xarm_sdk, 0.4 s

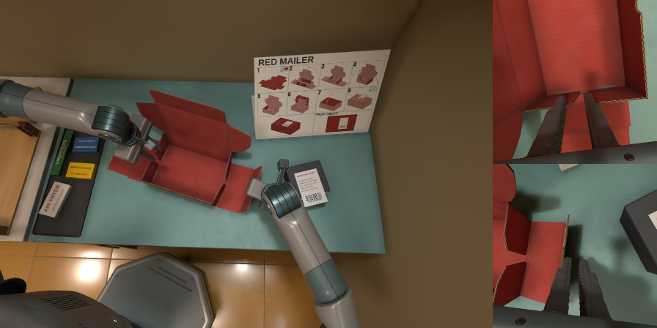R 627 -253 881, 25 29 -92, 12 -96 -27, 12. L 583 114 889, 13 -4 -99, -98 -12 -13, 28. Base. Camera 394 -320 1759, 31 15 -94, 44 -90 0
right.set_servo_cartesian([627.0, -253.2, 881.1, -163.8, -16.1, 2.7])
right.set_gripper_position(77)
left.set_servo_cartesian([582.7, 114.2, 888.9, -172.7, -2.9, -83.5])
left.set_gripper_position(185)
base.move(0.0, 0.0, 0.0)

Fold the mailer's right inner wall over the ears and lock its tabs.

right.set_servo_cartesian([613.3, -181.6, 909.6, -144.5, -27.4, -10.7])
right.set_gripper_position(387)
left.set_servo_cartesian([581.6, 116.2, 879.2, -173.5, -2.7, -83.3])
left.set_gripper_position(204)
